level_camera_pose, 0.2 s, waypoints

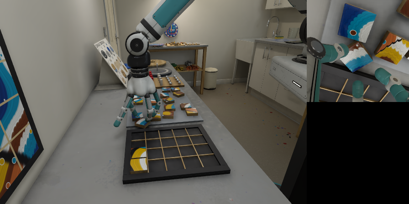R -50 313 584, 1 100 0, 90 -1 -44, 53, tips 0 -34 147, 113 -36 129, 21 28 147, -20 28 147, -111 -36 131. Camera 364, -2 41 91, 100 4 0
R488578396501600500590499456053t500500500i500500500m500500500r500500500l500500500

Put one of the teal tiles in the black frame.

R488579396501600500590499455053m499499500l497499497
